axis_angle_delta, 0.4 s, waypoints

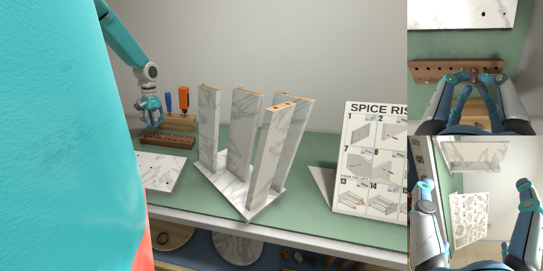R 351 -80 168, 59 81 -1, 57 -41 71, 126, tips 0 -86 115, 86 0 115, 0 86 115, -86 0 115. L 248 707 109, -2 0 -100, -100 -3 2, 20, tips 0 16 123, 17 0 123, 0 -17 123, -16 0 123. Base. Head 59 30. Camera 122 78 399, 45 74 -50, 86 -52 0

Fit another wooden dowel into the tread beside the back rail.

right thumb: 0.0 0.0 0.0; index: 0.0 0.0 0.0; middle: 0.0 0.1 -0.1; ring: 0.0 0.0 0.0
left position: 0.2 -0.2 -6.0; rotation: 0.42 -0.91 0.00 1.5; gripper: 2.0; thumb: 0.0 0.0 0.0; index: 0.0 0.0 0.0; middle: 0.0 0.0 0.1; ring: -0.1 0.0 0.1
base: 0.0 0.0 0.0
head: -0.1 0.1
